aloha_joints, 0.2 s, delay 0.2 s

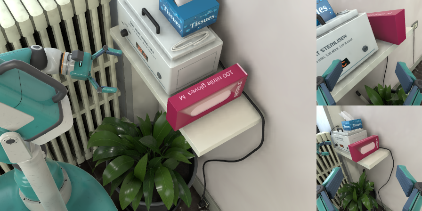R joints 58 -28 123 71 99 72, 309 -274 166, 70 71 -7, 70 -71 -10, 96. L joints 26 -29 141 79 51 39, 382 211 84, 81 -55 -19, -58 -73 -37, 96. Torso joints 399. Camera 63 -469 1118, 29 44 -85, 85 -52 2
[0.448, -0.507, 2.455, 1.384, 0.882, 0.682, 1.00, 1.020, -0.483, 2.146, 1.237, 1.720, 1.263, 1.00, 0.399]

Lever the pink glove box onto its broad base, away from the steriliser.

[0.392, -0.458, 2.395, 1.271, 0.925, 0.696, 1.00, 1.018, -0.482, 2.147, 1.237, 1.718, 1.262, 1.00, 0.399]
